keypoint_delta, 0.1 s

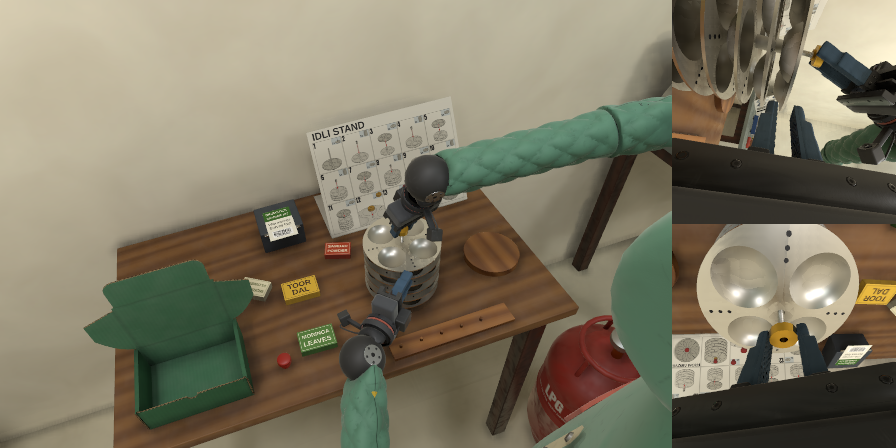R 79 784 758, -20 93 30, -84 0 -55, 29. L 78 829 646, 49 0 87, 0 -100 1, 16. Base. Camera 991, -6 71 71, 100 9 0

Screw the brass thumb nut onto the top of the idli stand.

R500506500476499483524499515 L500500500 B500500500
